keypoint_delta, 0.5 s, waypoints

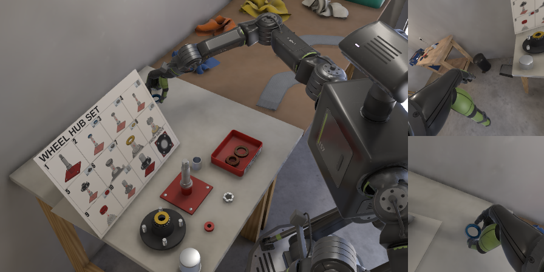R -174 919 1078, -19 95 -24, -79 -1 61, 24, tips 15 20 124, 15 74 125, 7 43 69, -10 41 61, -21 40 55. L 97 764 271, 0 100 0, 99 0 16, 96, tips 15 12 123, 21 -106 124, 4 -106 125, -13 -107 122, -28 -104 102. Base. Camera 989, 0 72 69, 100 0 0

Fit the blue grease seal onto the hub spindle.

R622466433495501509517501487t500504500i501496500m500500501r500499501l500500500 L501500500499499500499499500 B500500500
